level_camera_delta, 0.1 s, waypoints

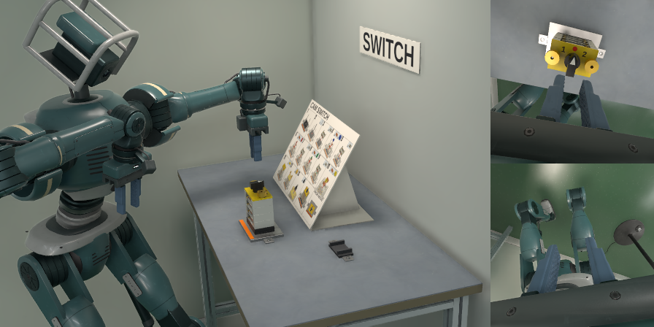R -309 563 1289, -14 99 9, -57 -1 -82, 33. L -9 561 1567, -1 100 0, 26 0 -97, 21. Base. Camera 1586, -2 35 94, 100 7 0

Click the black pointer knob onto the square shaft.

done
